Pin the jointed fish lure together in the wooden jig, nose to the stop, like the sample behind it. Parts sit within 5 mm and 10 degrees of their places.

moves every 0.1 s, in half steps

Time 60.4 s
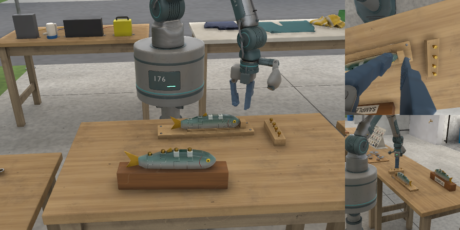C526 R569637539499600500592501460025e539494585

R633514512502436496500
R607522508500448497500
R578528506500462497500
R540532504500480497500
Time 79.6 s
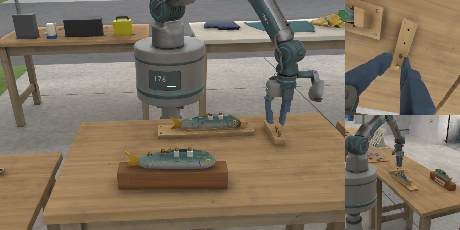C526 R594645522499600500600501501026e551515578

R497504503
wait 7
R497496503
hold
hold
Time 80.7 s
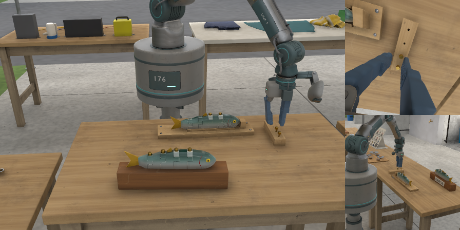C526 R594645522500600500600500500026e551515578

hold
R500506506500498500500
R500516508
R500526508
R498528504
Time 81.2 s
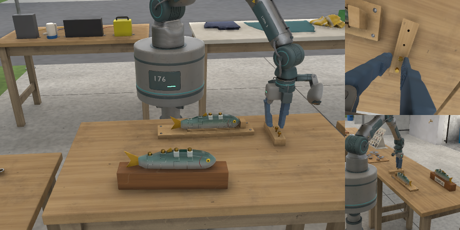C526 R594649523500600500600500501026e552517577

R497524503
R496516501
R497508500
R499504501
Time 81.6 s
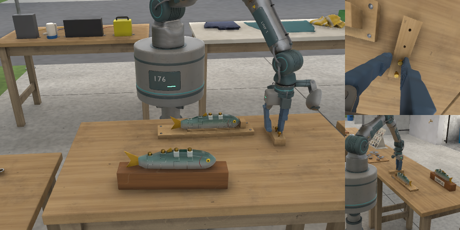C526 R594653523500600500600500501026e552520576

hold
R497500503500500500482
hold
hold
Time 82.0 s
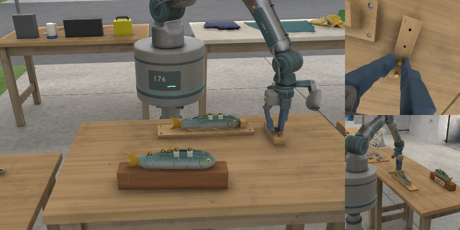C526 R594653523500600500600500501010e552521576

hold
hold
R497494503
R497488503
R500476503
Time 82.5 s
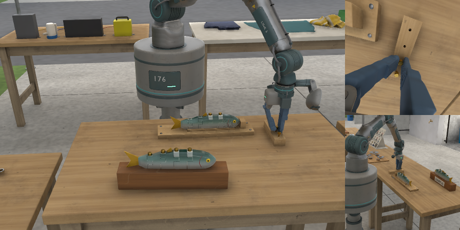C526 R594652523500600500600500501010e552520576

R498466504
R498456504
R497452503
R499458501
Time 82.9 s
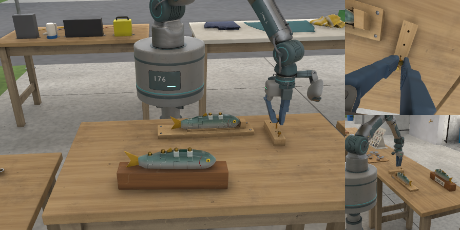C526 R594644523500600500600500501010e551515578

R499468501
R499482501
hold
hold
R490486504500506500500
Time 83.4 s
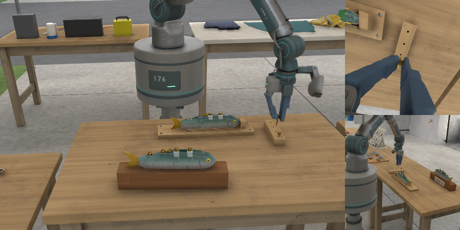C526 R594641523500600500600500501010e550512579

R476472506499514499500
R445464511499534499500
R410464516499554499500
R385470521499568499500
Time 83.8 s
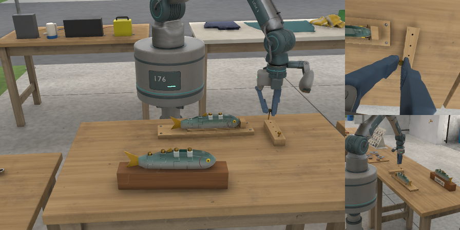C526 R583635524501600499598499478010e543503581

R375474522497576497500
R374476524499578496500
R372476522499578496500
R371478524500578497500
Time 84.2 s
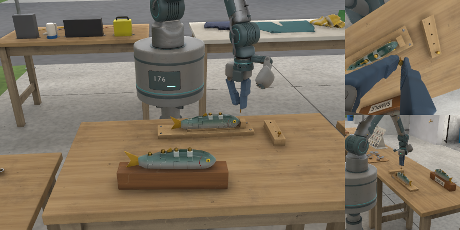C526 R557631529504600497571495430010e528490583

R371480524502578496500
R374482524502578496500
R381488523502572496500
R406510517501556499500
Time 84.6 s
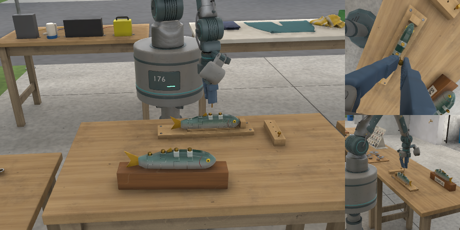C526 R531627533506600495523494403010e513482586

R437532513501538499500
R470538506501518501500
R489528503
R499514501499500501500
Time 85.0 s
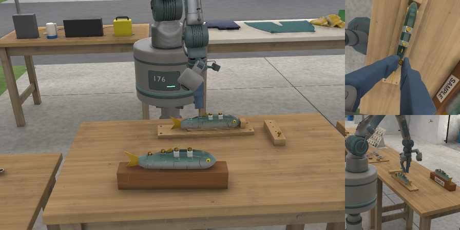C526 R523634535505600495505495400010e510485582

hold
R500498503500500500500
hold
hold
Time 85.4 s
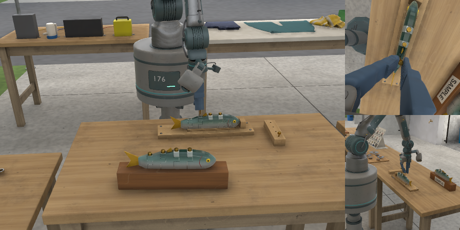C526 R523635535505600495505494400010e510486581

hold
R497496503
hold
hold
R499498501
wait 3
R499502501
R499508501
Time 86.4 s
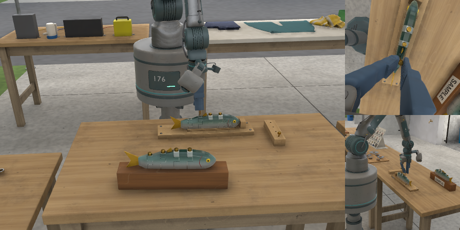C526 R523635535505600495505494400010e510486581

R499512501
R499512501
R500514503
R500516503
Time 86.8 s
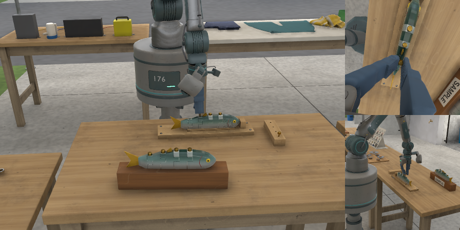C526 R523639535505600495505495400010e511488579

R499516501
R499516501
R499514501
R499510501
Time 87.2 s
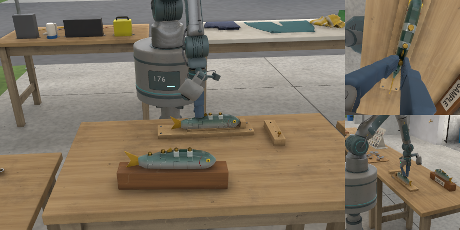C526 R523642535505600495505495400010e511491576

hold
hold
hold
R497498503500500500516
hold
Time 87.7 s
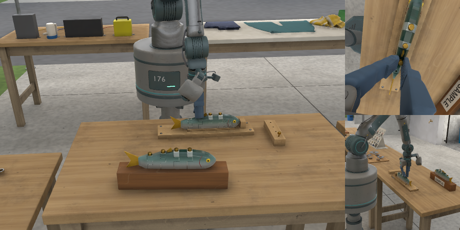C526 R523643535505600495505494400010e511491576

hold
hold
hold
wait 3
R500484500
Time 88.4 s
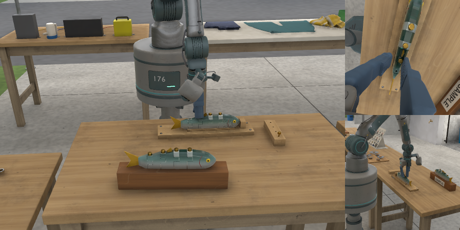C526 R523643535505600495505495400026e511491576

R503468497
R516446493499490501500
R537436490499476501500
R573452481500454503500
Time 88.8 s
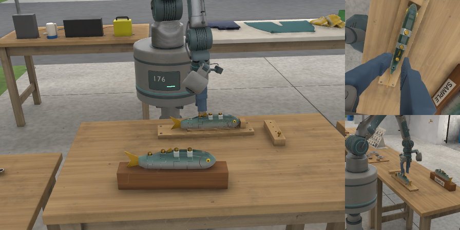C526 R527634533505600494513494401026e512486582

R604480473500436506500
R620500466500426506500
R622506466500424506500
R618506468500426503500
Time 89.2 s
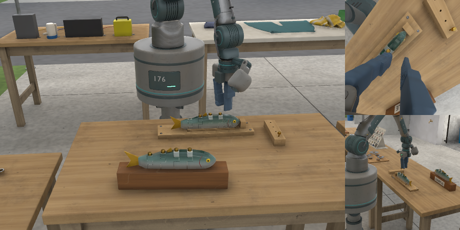C526 R550632526502600497559496420026e525491581

R620506469501426501500
R618506468501426501500
R618508468501426501500
R617512469500428500500
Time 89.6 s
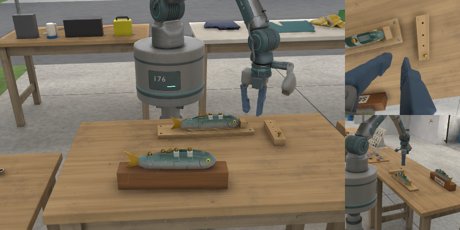C526 R575634519500600499592500462026e539503578

R607518473500432500500
R580532479500450500500
R548544487501468499500
R519542493500486497500
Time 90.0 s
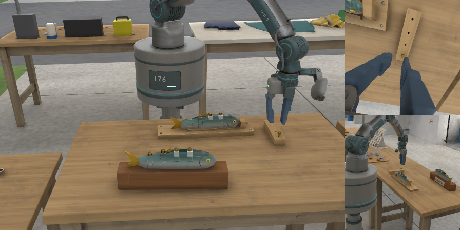C526 R593641514499600500600501499026e549518575

R504528499
R499512501
hold
R497498503
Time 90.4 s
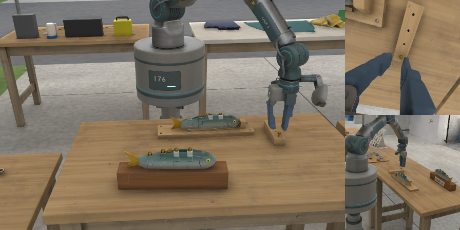C526 R594645513500600500600500501026e550521574

R497496503500500500500
hold
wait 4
R500508503
R501518504500502500500
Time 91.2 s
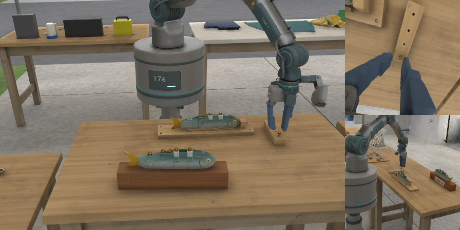C526 R594647513500600500600500501026e550521574

R501526504
R499526501
R497524503
R496516501
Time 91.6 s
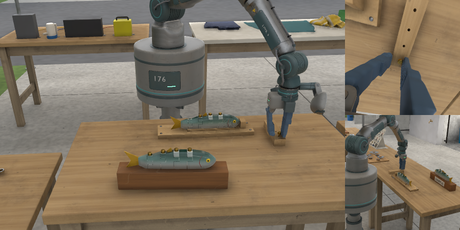C526 R594653514500600500600500500026e551525573

R499508501
R497504503
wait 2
R497500503500500500482
hold
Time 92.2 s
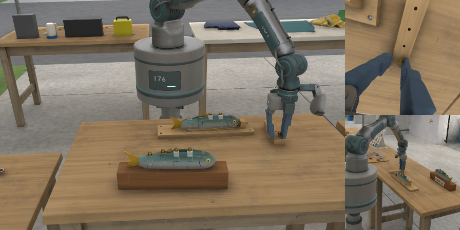C526 R594653513500600500600500500026e551526572

hold
hold
hold
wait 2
R498496504
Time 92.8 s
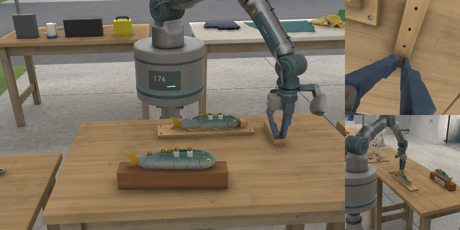C526 R594653513500600500600500500010e551526572

R498488504
R498478504
R499464501
R499454501
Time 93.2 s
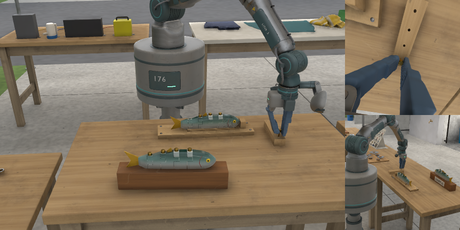C526 R594651514500600500600500500010e551524573

R497452503
R497458503
R497470503
R499482501
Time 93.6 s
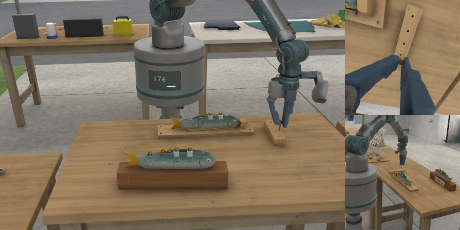C526 R594642514500600500600500500010e549518575

hold
hold
hold
R491484505500504500500
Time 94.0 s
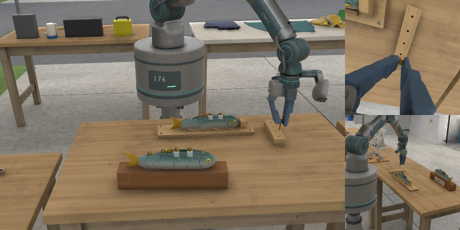C526 R594641514500600500600500500010e549518575

R477472508499510499500
R446466516499528499500
R413470525499546499500
R389474528497558497500
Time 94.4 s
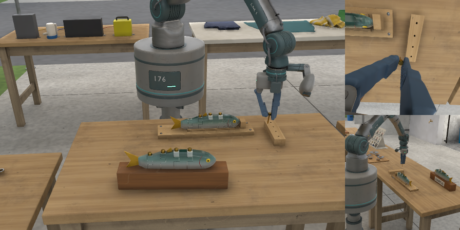C526 R584636516501600499598499481010e543508577

R379480532497564497500
R376482532499566499500
R376484532499566499500
R376484532499566499500
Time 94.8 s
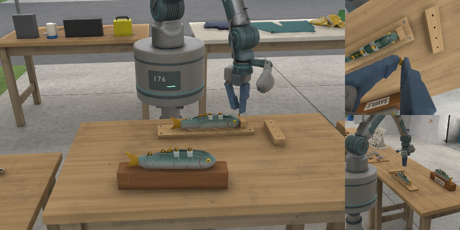C526 R555632523503600496575495434010e530494580

R375484534500568497500
R375482534499568496500
R376484532499566496500
R379488532500564497500
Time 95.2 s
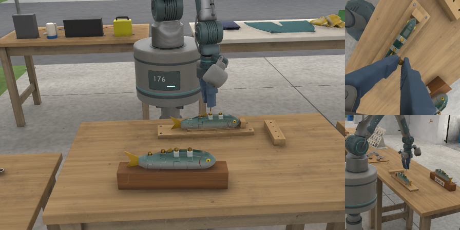C526 R530629530504600494535492406010e515485583

R388496530502560496500
R413516525500546497500
R442534517501530499500
R472538508501514501500
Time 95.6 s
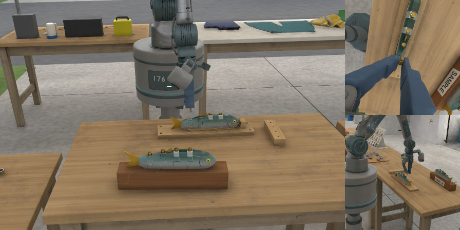C526 R513634534505600493505493400010e505483582

R491528503
R500514503499500501500
hold
R499498501
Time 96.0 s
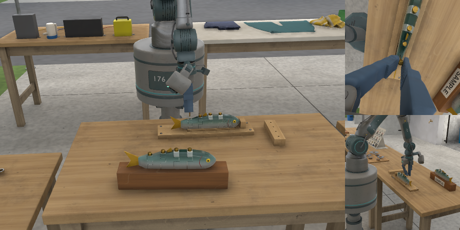C526 R513637535504600493504492400010e505486580

hold
hold
hold
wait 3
R500504503
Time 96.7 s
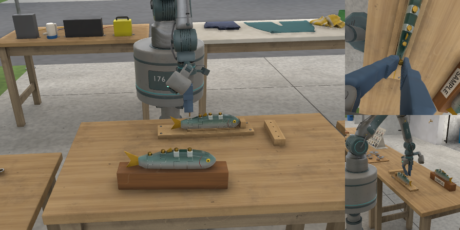C526 R513637534504600493504492400010e505486580

R500508503
R499510501
R499510501
R499514501
